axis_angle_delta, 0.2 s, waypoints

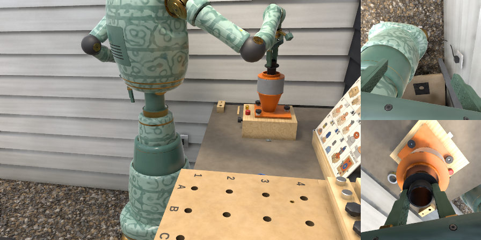R 431 -336 1058, 14 9 -99, -96 -24 -15, 39. L 44 266 816, 6 -10 -99, 91 40 1, 110. Base. Camera -688 -1310 1395, 49 78 -39, 84 -55 -4

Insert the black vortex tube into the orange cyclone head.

right position: -0.3 -0.2 -0.3; rotation: 0.46 -0.89 0.02 3.3; gripper: 2.9
left position: 0.0 0.0 0.0
base: 0.0 0.0 0.0
